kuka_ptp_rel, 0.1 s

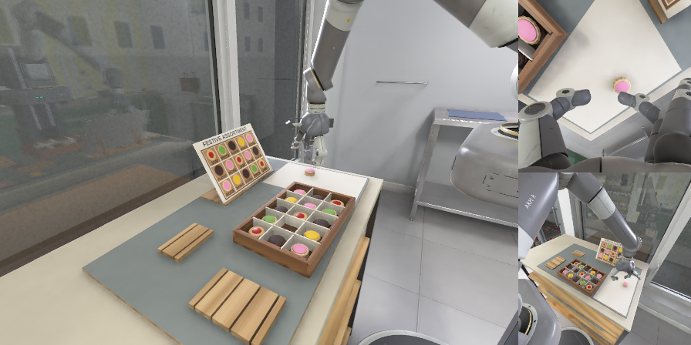R joints -27 48 -43 108 34 51 -21, 577 -61 82, 0 0 -100, 81 -58 0, 43, tips 0 -34 158, 30 123 158, 0 32 160, -30 124 157. Torso joints 880. Base. Camera 123 677 414, 64 -65 -41, -72 -69 -1

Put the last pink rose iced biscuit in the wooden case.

PTP_REL {A1 2.08, A2 1.61, A3 0.72, A4 -2.15, A5 0.09, A6 0.39, A7 -0.76}
GRIP(43.1)
